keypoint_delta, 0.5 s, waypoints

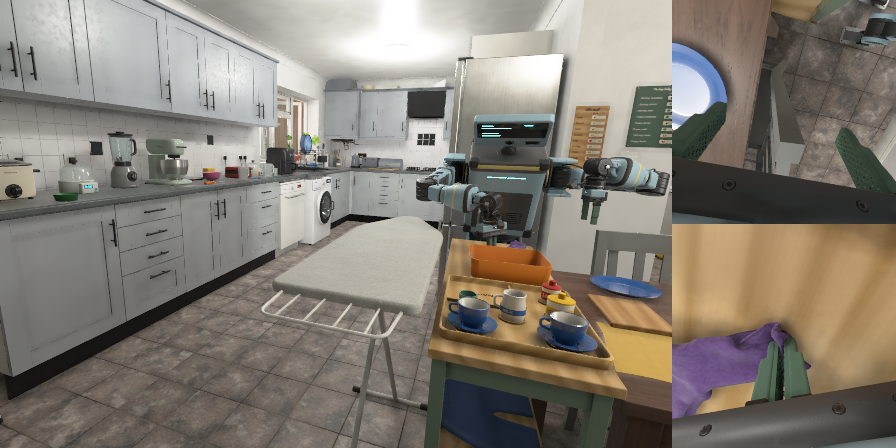R 652 391 1403, 13 99 2, -97 13 -22, 4. L 1022 243 1391, 0 100 -2, 34 2 94, 110. Base. Camera 1207, 1 20 98, 100 -3 0

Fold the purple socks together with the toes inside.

R575448538439504458436486444 L500500500 B500500500
